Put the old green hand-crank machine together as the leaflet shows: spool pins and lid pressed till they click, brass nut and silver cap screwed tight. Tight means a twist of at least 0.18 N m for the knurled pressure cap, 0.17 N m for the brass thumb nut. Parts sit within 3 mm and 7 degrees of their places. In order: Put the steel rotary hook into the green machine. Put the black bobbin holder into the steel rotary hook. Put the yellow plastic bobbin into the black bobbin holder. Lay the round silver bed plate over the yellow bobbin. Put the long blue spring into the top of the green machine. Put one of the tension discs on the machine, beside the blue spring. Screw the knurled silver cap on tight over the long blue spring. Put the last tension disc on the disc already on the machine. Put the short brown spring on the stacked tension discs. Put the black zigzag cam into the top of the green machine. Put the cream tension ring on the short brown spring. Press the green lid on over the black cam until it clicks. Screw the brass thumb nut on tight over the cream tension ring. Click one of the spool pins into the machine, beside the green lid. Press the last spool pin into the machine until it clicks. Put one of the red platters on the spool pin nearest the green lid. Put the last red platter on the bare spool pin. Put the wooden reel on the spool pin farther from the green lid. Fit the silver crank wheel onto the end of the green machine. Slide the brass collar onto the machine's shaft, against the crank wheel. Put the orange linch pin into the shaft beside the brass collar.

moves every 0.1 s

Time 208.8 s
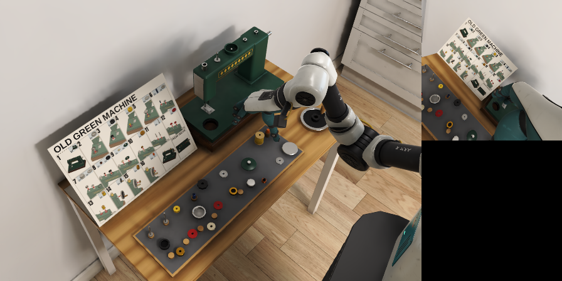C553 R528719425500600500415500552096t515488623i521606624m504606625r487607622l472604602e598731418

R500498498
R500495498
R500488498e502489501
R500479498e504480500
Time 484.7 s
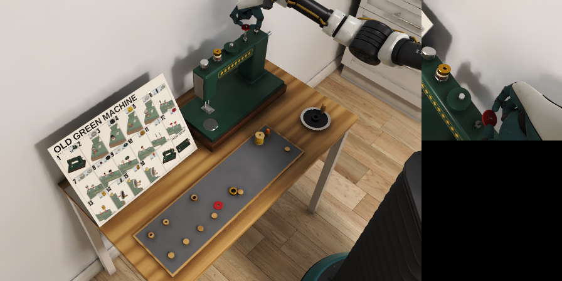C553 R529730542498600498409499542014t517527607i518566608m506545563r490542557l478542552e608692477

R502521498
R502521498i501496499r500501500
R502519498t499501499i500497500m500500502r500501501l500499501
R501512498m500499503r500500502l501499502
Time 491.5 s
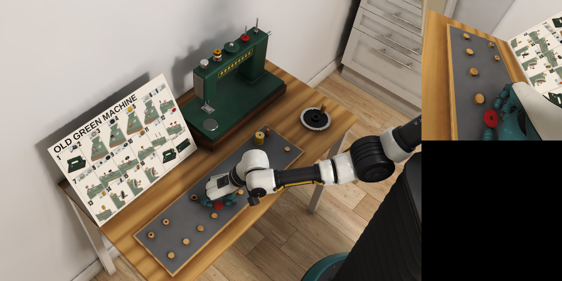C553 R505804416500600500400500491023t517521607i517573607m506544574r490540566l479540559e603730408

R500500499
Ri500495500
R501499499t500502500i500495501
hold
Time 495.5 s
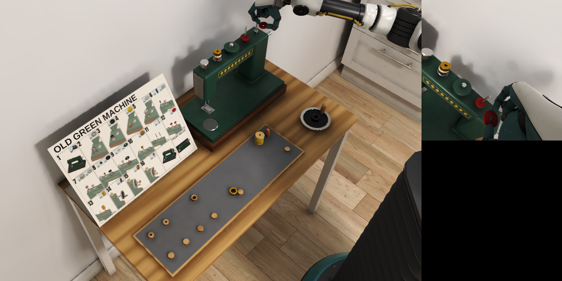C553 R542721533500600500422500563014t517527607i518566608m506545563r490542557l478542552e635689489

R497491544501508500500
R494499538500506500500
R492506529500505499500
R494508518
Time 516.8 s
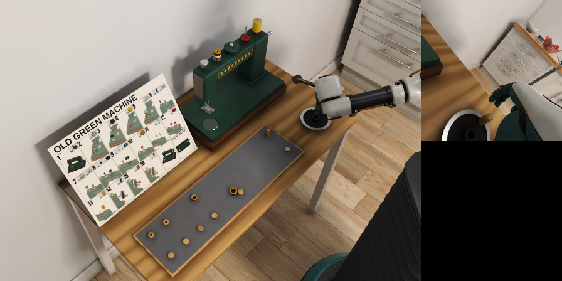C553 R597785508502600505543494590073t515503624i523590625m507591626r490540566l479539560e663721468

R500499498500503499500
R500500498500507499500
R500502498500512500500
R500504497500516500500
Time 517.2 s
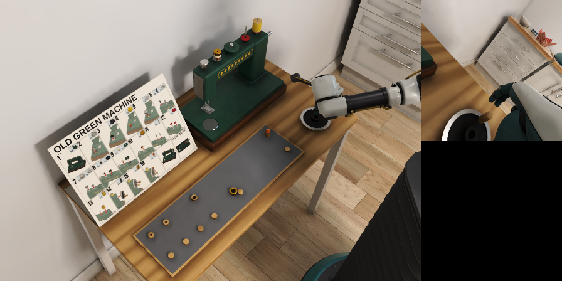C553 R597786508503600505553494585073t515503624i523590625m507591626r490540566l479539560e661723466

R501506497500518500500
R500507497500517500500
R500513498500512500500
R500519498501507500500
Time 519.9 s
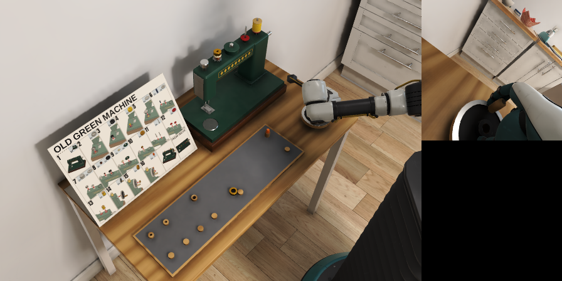C553 R598792507504600504570494571054t515512624i525581625m506581625r490541558l479540553e653728460

R494472497497500503500
R489477495494500506500
R482481492491500509500r500501499l500501499
R476485489488500511500
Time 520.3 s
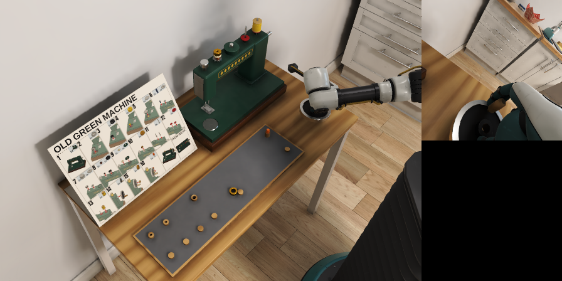C553 R594784505498600499571502571054t515513624i525581625m506581625r490541557l478541552e655722468

R473487487486500513500
R473488487486500514500r499501499
R473488488486500514500
R473489488486500513500
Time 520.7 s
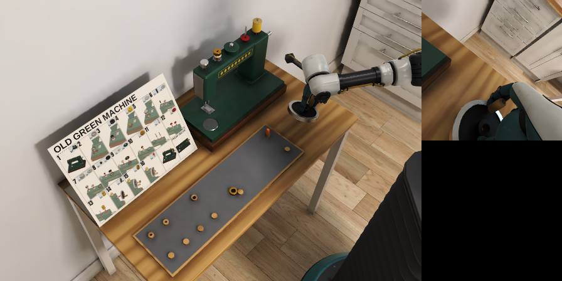C553 R582779500478595479567530568054t515513624i525581625m506581625r490542556l478542551e654713477

R473489488486500514500
R472489487486500514500
R473489488486500514500
R473489488486500514500
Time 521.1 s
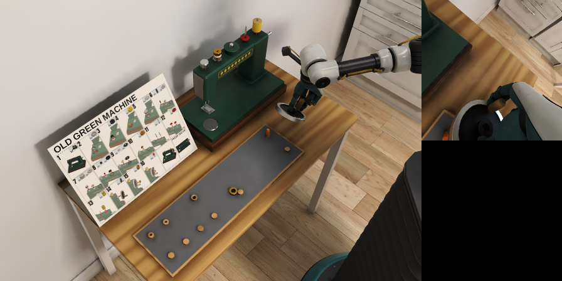C553 R570776494461584462559554559054t515513624i525582625m506582625r490542556l478542551e653706482

R473490488486500514500
R473490487486500514500
R473490487486500514500
R473490487486500514500
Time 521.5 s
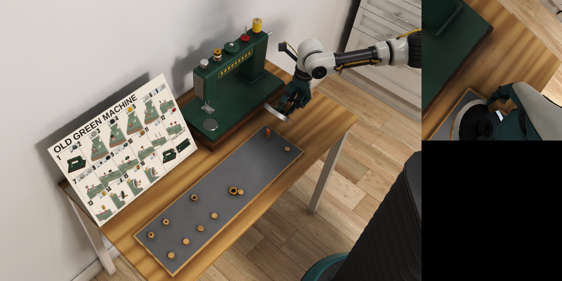C553 R560773489448568449549573548054t515513624i525582625m506582625r490542556l478542551e650703483

R474491488487500513500
R477492489488500512500
R482493491491500509500t503529494i496483498r500501500
R489494494494500506500
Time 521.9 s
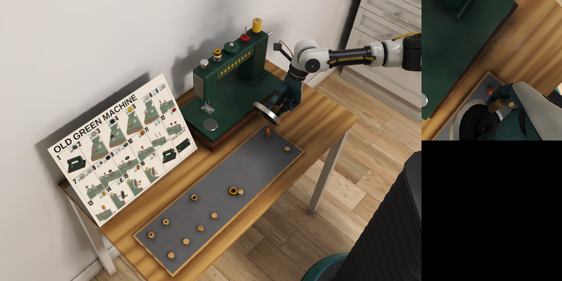C553 R548769485438547438534588533054t515513624i525582625m506582625r490543556l478542551e647705482

R495496496
hold
hold
R501497499500500501500
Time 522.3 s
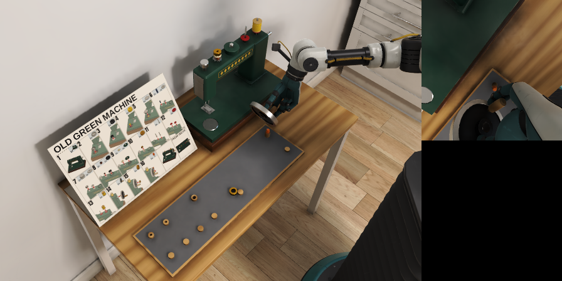C553 R547769484437544437532590531054t516514624i524583626m505582625r490543556l478542551e647706481

hold
hold
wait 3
R502497498
hold
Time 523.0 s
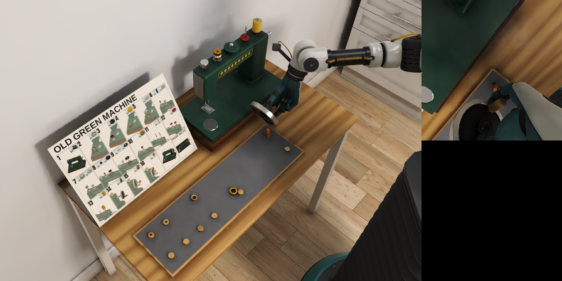C553 R547768484436544437531590531054t516514624i524583626m505582625r490543556l478542551e647706482

hold
hold
hold
Rt501528494i497481497m502486497 B499498500
B498495500
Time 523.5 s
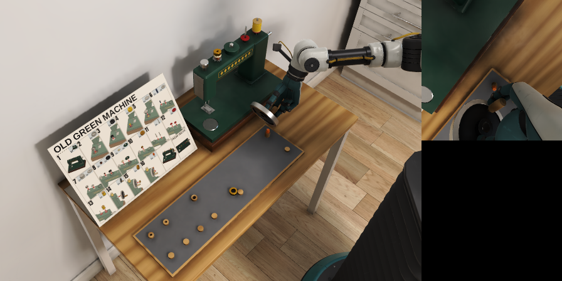C553 R547768484436544437531590531054t516514624i524583626m505582625r490543556l478542551e647706482

R501498500 B496491500
B494488500
B492484500
B491480500
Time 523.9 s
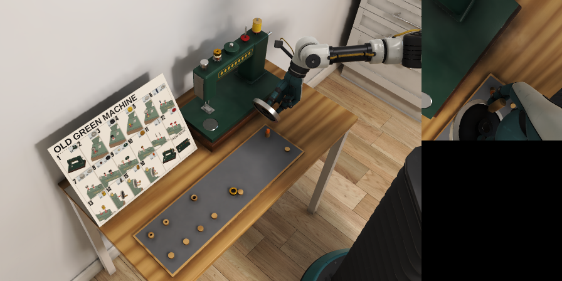C553 R549769489436544437531590531054t515514624i524583625m506582625r490543556l478542551e650706487

B489477501
B488475501
B487473500
B486470500
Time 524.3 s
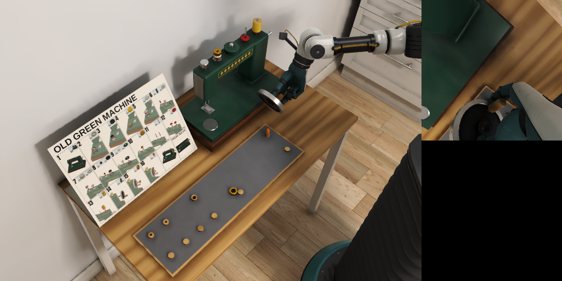C553 R554769499436544437531590531054t515514624i524583625m506582625r490543556l478542551e655706498

B485468500
B484466501
B483464501
B482463500
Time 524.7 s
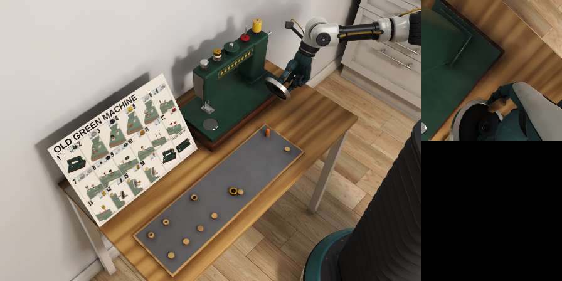C553 R561769514437544436531590531054t515514624i524583625m506582625r490543556l478542551e661706512

B482462500
B482461501
B482461501
B481461500
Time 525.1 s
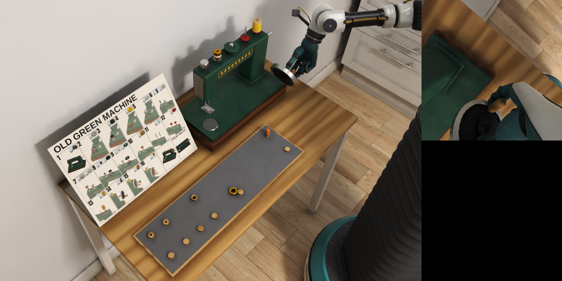C553 R568769528437544436531590531054t515514624i524583625m506582625r490543556l478542551e669706529

B481462500
B482462500
B482463501
Rt500528494 B483465501
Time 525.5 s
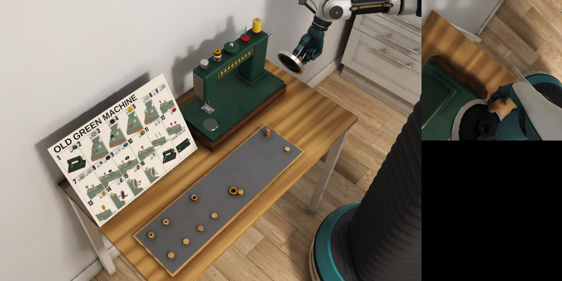C553 R577769547437544436531590531054t515514624i524583625m506582625r490543556l478542551e677706546

B484466501
B486469500
B486471500
B487474500
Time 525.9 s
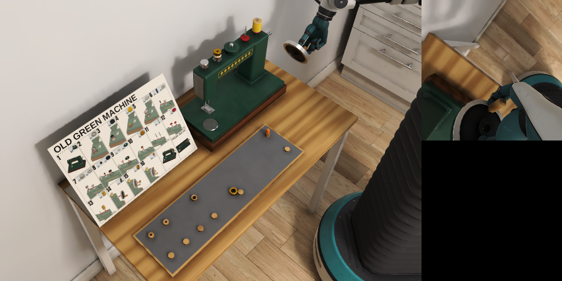C553 R583769561437544436531590531054t514514624i524583625m506583625r490543556l478542551e683706559

B489476500
B491479500
Rt503528494 B492482501
B493486501
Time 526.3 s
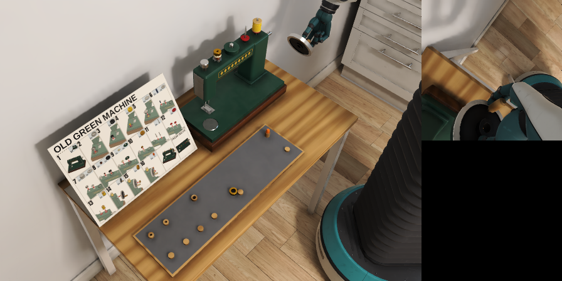C553 R588769570437544436531590531054t514514624i524583625m506583625r490543556l478542551e688706569

B495490500
B497493500
hold
hold
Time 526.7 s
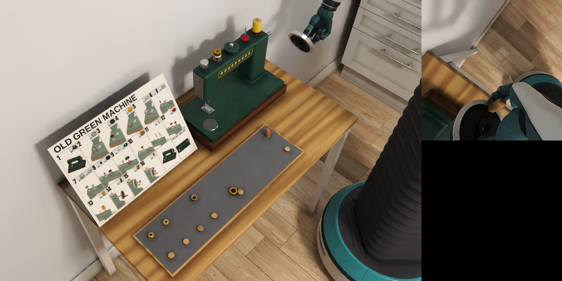C553 R589768573437544436531590531054t514514624i524583625m506583625r490543556l478542551e689706572

hold
hold
hold
hold
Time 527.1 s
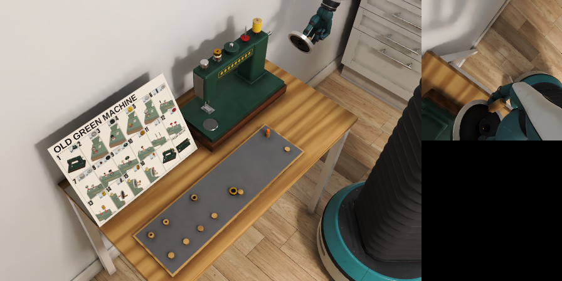C553 R589769573437544436531590532054t514514624i524583625m506583625r490543556l478542551e689706572

R498496498498500502500
R494493496496500504500
R489490493494501506500t504528494i496481497
R485487490491501509500
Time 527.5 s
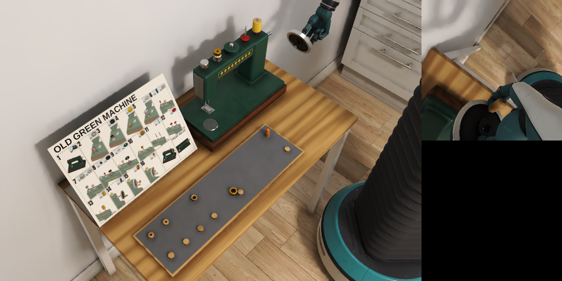C553 R586767572435538434527593527054t514514624i524583625m506583625r490543556l478542551e688706572

R481486488489501511500
R479485488488500512500
R479485488488500512500
R481486489490501510500
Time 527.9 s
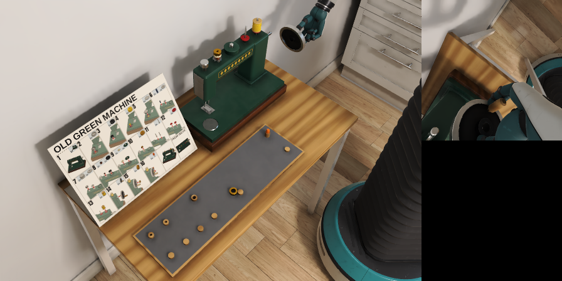C553 R578761567430516430512599512054t516514624i524583625m506583625r490543556l478542551e685708570

R486489491492501508500
R491491493495500505500
R496494496497500503500
hold
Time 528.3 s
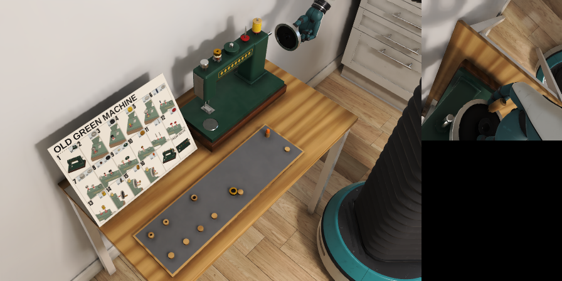C553 R573758565429505430504600504054t516514624i523583625m506583625r490543556l478542551e682710568

Rt501528494m502486498
hold
hold
R497497503
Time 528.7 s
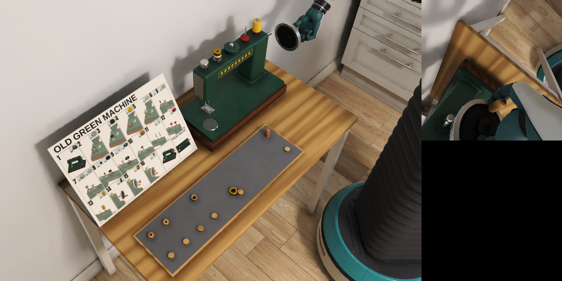C553 R573758565429505430504600503054t515514624i524583625m506583625r490543556l478542551e682710568

R491497507
R483497513
R479497516
R479497515
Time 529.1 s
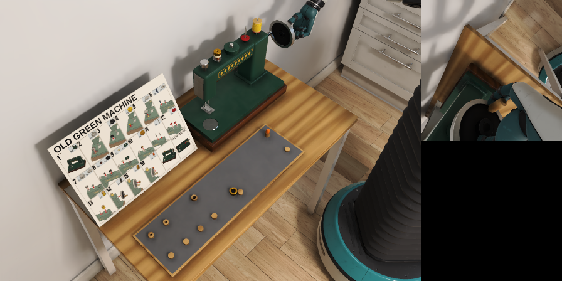C553 R568758569429505430503600503054t515514624i524583625m506583626r490543556l478542551e673712565

R482497511
R488497504
R493496498
R496496494
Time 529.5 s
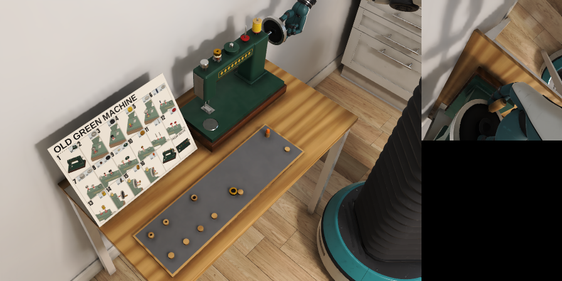C553 R561758573429505430504600503054t515514624i524583625m506583626r490543556l478542551e663712561

R496496493
R494497491
R492497489
R489497486
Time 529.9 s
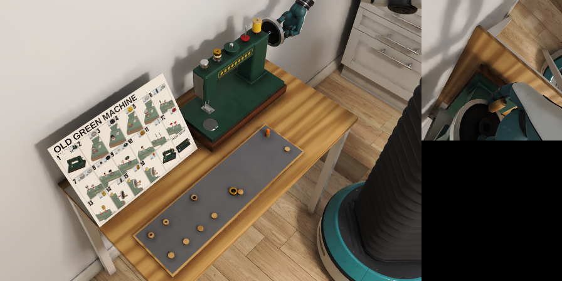C553 R558758570429505430503600503054t515514624i524583625m506583626r490543556l478542551e661713559

R486497483
R485497482
R486497483
R491497487
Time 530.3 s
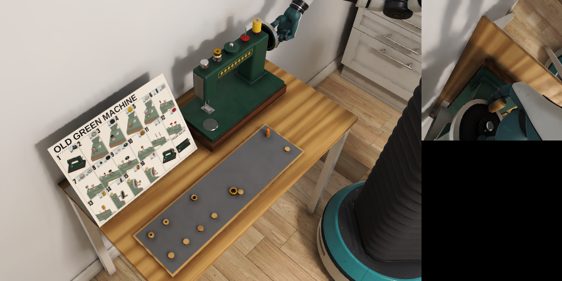C553 R552758564429505430504600503054t515514624i524583625m506583626r490543556l478542551e656714555

R496497492
R499497496
hold
hold
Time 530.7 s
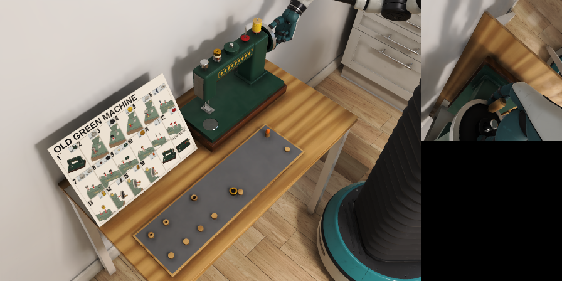C553 R551758563429505430504600503054t515514624i524583625m506583626r490543556l478542551e655715554

R501498498t500521496i497485498m501489498
Rt500507500i499495500m501496500
Rt500499500i500501500m500501500
R502498499500500500500t500497500i500503500m500504500
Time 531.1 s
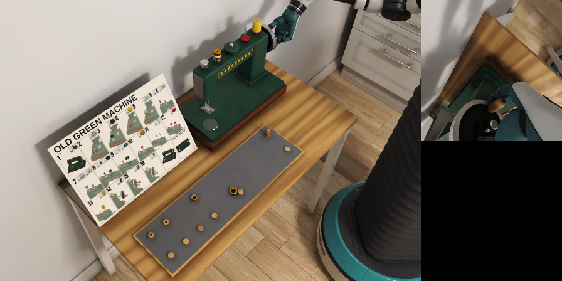C553 R551758563429505430504600503057t515512625i524584626m506584625r490543556l478542551e655715554

R504498501t500496500i499505500m500505500
R507498504t500491500i499508500m501508500r500498503l501498502
R513498510t500494500r500499503l500499503
R517498515t500497500i500501500m500501500r500498506l501498506
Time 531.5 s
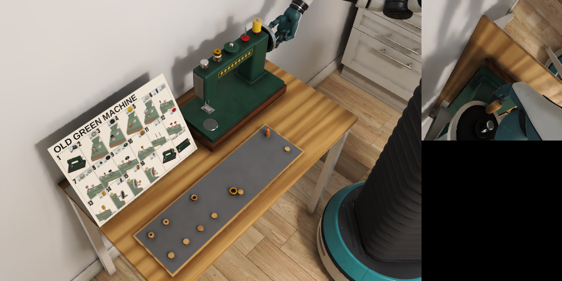C553 R554758565429505430504600503072t515505625i523592626m506592625r490542559l478541553e657714555

R520499516501499501500i500496500m500497500r500500504l500500504
R521499513502497502500m500497500r500500502l500500502
R522500505505494504500t500501500r500500502l500500502
R521501497507491506500r500500502
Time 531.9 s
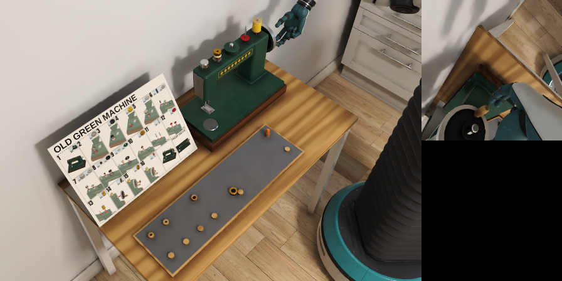C553 R562759570432506427500600508069t515505625i523588626m506589625r490541563l478540558e664713560

R521502490509488507500r500500502
R521502487510486508500r500500502l501500501
R521502486511486509500
R521502486511486509500r500499501
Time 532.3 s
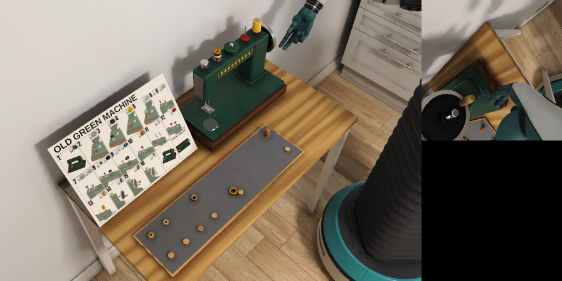C553 R570760565446510416486597521068t515505625i523588626m506589625r490541565l479540559e672713563

R521502485511486509500r500499501l500499501
R520502485510486509500
R519501485510486509500
R518501484511486509500
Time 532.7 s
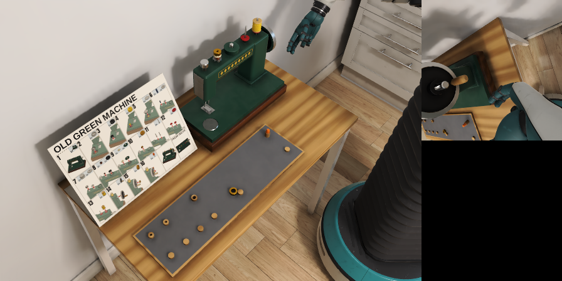C553 R579762559462518409469590531068t515505625i523588626m506589625r490540566l478539560e680712566

R514500481511486509500
R510499479511486508500
R505498476511486509500
R501497474510486509500
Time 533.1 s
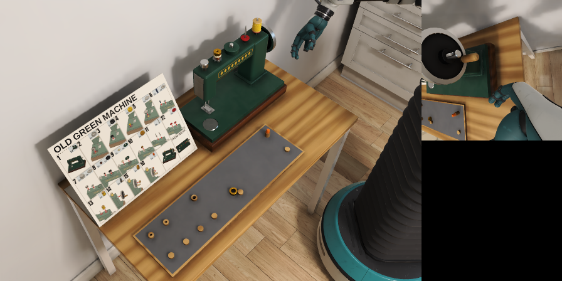C553 R583763550477528407452580536068t515505625i523588626m506589625r490540566l478539560e685713567

R499496472510486509500
R499496472511486508500
R499496472511486508500
R499496472511485509500
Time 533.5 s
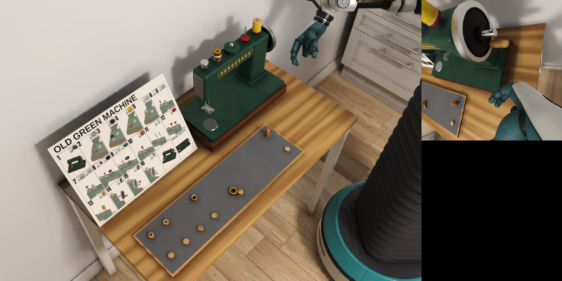C553 R583762539492540409436568536068t515505625i523588626m506589625r490540566l478539560e685718562

R499496472511485509500
R500496472511486509500
R500496471510486509500
R500496471510486509500
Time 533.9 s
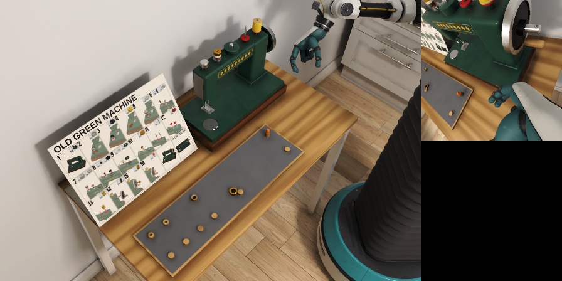C553 R583762530502552415423555532068t515505625i523588626m506589625r490540566l478539560e683724556

R500496471511486509500
R500496471511486509500
R500497471511486509500
R500497471511486509500
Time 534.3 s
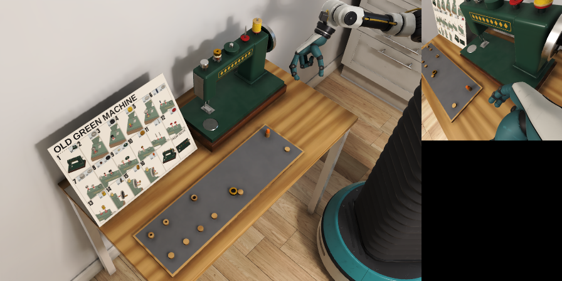C553 R583761519511565425412541523068t515505625i523588626m506589625r490540566l478539560e681731545

R500496471510486509500
R501496471510486508500
R501496472511486508500
R501496471511486509500
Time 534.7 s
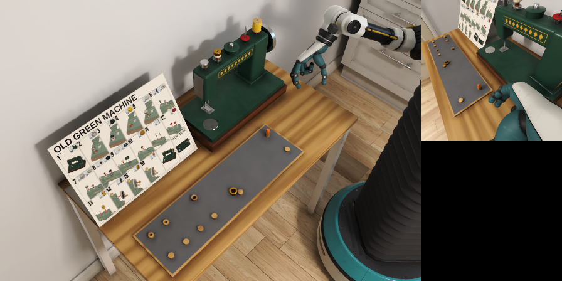C553 R583761507516579440404526508068t515505625i523588626m506589625r490540566l478539560e678737532

R501496472510487509500
R501497474509488508500
R501498481507490506500
R501498487505493503500
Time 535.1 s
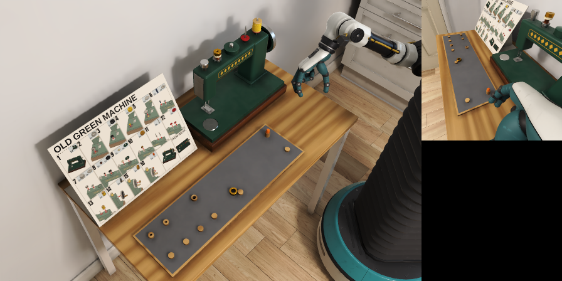C553 R584760498516586452401516495068t515505625i523588626m506589625r490540566l478539560e675741517

R500498493503497502500
hold
R500499499500500500500
hold
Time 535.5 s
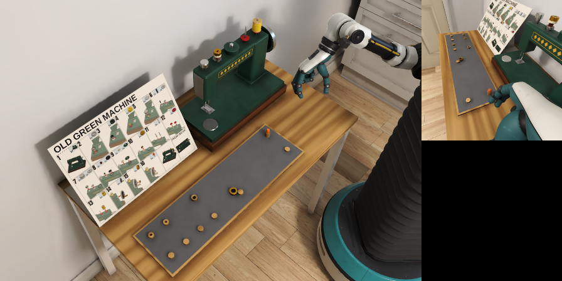C553 R584760498516587454401515494068t515505625i523588626m506589625r490540566l478539560e675742514

hold
B503502504
B510507515
B520514530
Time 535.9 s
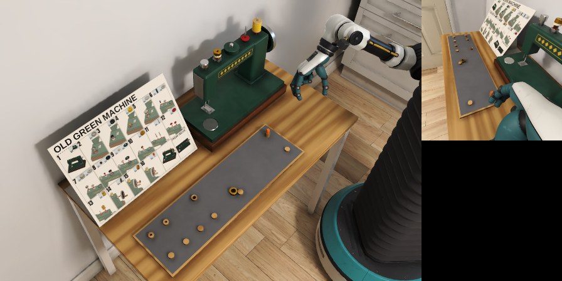C553 R581760493517587454402515491068t515505625i523588626m506589625r490540566l478539560e672741512

B529520544
B537526555
B541530562
B542532565
